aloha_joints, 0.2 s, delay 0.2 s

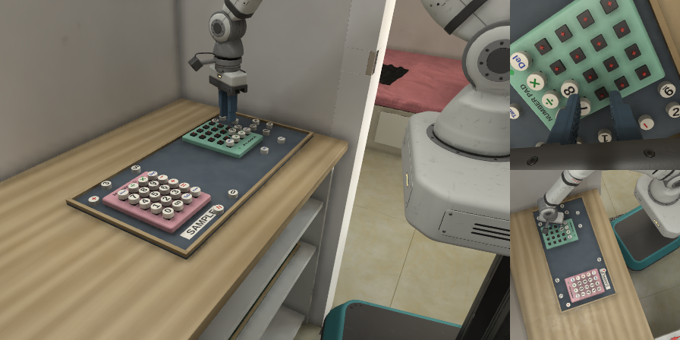R joints 17 48 96 1 37 110, 604 -152 72, -1 1 -100, 79 -62 -1, 30. Torso joints 540. Base. Camera 278 765 482, 22 -83 -51, -96 -28 4
[0.293, 0.838, 1.676, 0.022, 0.643, 1.927, 0.27, 0.540, 0.000, 0.000, 0.000]

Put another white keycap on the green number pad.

[0.346, 0.950, 1.432, 0.012, 0.775, 1.207, 0.27, 0.540, 0.000, 0.000, 0.000]
